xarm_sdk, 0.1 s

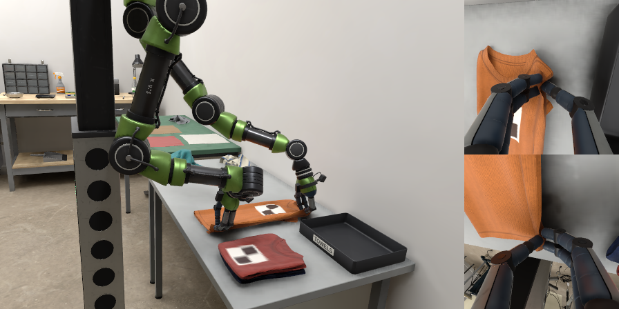R 243 -136 837, -17 27 -95, 3 -96 -28, 0, tips 0 -6 143, 12 8 145, -12 8 145. L 596 -127 839, 26 23 -94, 0 -97 -24, 0, tips 0 8 143, 12 -7 145, -12 -8 145. Base. Camera -172 -1111 1372, 41 87 -27, 91 -41 5
right.set_servo_cartesian([243.5, -136.3, 836.8, -163.4, 8.8, 4.4])
right.set_gripper_position(0)
right.move_thumb(0.0, -6.0, 143.4)
right.move_index(11.5, 8.0, 145.0)
right.move_middle(-11.5, 8.2, 144.7)
left.set_servo_cartesian([596.3, -127.4, 839.1, -165.8, -14.5, -3.5])
left.set_gripper_position(0)
left.move_thumb(0.0, 7.9, 142.9)
left.move_index(11.5, -7.2, 144.7)
left.move_middle(-11.5, -7.6, 145.2)
base.move(0.0, 0.0, 0.0)

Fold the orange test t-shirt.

right.set_servo_cartesian([244.0, -141.6, 833.3, -164.5, 9.1, 4.3])
right.set_gripper_position(1)
right.move_thumb(0.0, -0.4, 140.2)
right.move_index(11.5, 3.3, 143.2)
right.move_middle(-11.5, 3.5, 142.8)
left.set_servo_cartesian([595.9, -133.2, 836.2, -166.9, -16.7, -3.7])
left.move_thumb(0.0, 3.3, 140.8)
left.move_index(11.5, -2.7, 142.8)
left.move_middle(-11.5, -3.5, 143.8)
base.move(-0.1, 0.1, 0.0)
